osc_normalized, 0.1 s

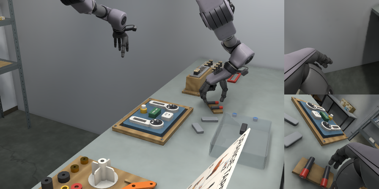R 281 -464 34, 0 0 -100, -6 100 0, 56, tips 15 11 124, 24 82 125, 5 82 126, -11 41 66, -27 38 59. L 622 -33 134, 0 0 -100, -100 0 0, 96, tips 15 12 123, 26 -105 124, 5 -106 125, -16 -106 122, -40 -102 103. Base. Camera -933 -231 569, 92 6 -40, 7 -100 1

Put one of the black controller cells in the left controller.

[-0.003, -0.003, -0.006, 0.000, 0.000, 0.000, 0.14, 0.000, 0.018, 0.000, -0.001, 0.007, 0.000, 0.000, 0.014, 0.000, 0.000, 0.000, 0.000, 0.000, 0.000, 0.000, 0.000, 0.000, 0.000, 0.000, 0.000, 0.000, -1.00, 0.000, 0.000, 0.000, 0.000, 0.000, 0.000, 0.000, 0.000, 0.000, 0.000, 0.000, 0.000, 0.000, 0.000, 0.000, 0.000, 0.000, 0.000]
